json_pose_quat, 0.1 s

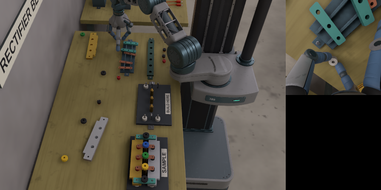R -290 -484 18, 0 0 -100, 1 -100 0, 19, tips 0 -19 158, 124 0 138, 0 20 158, -124 0 138. Base. Camera 1127 -303 1122, -67 -2 -75, -5 100 1
{"arm": {"position": [-0.290, -0.484, 0.018], "rotation": [0.001, 1.000, 0.005, 0.002], "gripper": 0.019, "thumb": [0.000, -0.019, 0.158], "index": [0.124, 0.000, 0.138], "middle": [0.000, 0.020, 0.158], "ring": [-0.124, 0.000, 0.138]}, "base": [0.000, 0.000, 0.000]}

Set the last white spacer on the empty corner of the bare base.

{"arm": {"position": [-0.290, -0.484, 0.021], "rotation": [0.002, 1.000, 0.006, 0.002], "gripper": 0.004, "thumb": [0.000, -0.014, 0.155], "index": [0.122, 0.000, 0.140], "middle": [0.000, 0.012, 0.154], "ring": [-0.122, 0.000, 0.140]}}
